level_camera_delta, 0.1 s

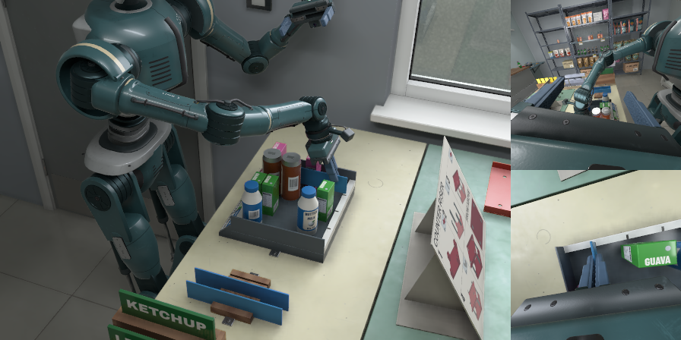R 200 1049 1390, 32 94 -13, -38 0 -93, 3. L 119 718 1612, -31 7 -95, -88 36 32, 110. Base. Camera 1152, -1 59 80, 100 1 0

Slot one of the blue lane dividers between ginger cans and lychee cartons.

R499501500500500500498
